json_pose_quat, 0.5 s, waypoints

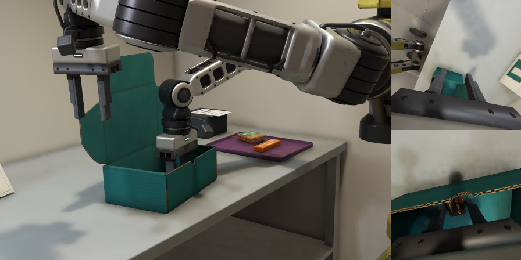R 475 31 19, 0 1 -100, -7 100 1, 48. L 486 289 231, 2 -7 -100, 99 17 1, 44. Base. Camera -148 971 406, 51 -83 -23, -86 -52 -3
{"right": {"position": [0.475, 0.031, 0.019], "rotation": [0.001, 0.036, -0.999, -0.004], "gripper": 0.048}, "left": {"position": [0.486, 0.289, 0.231], "rotation": [0.027, 0.644, 0.765, -0.020], "gripper": 0.044}, "base": [0.000, 0.000, 0.000]}

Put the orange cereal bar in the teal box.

{"right": {"position": [0.476, 0.031, 0.059], "rotation": [0.000, 0.036, -0.999, -0.004]}}
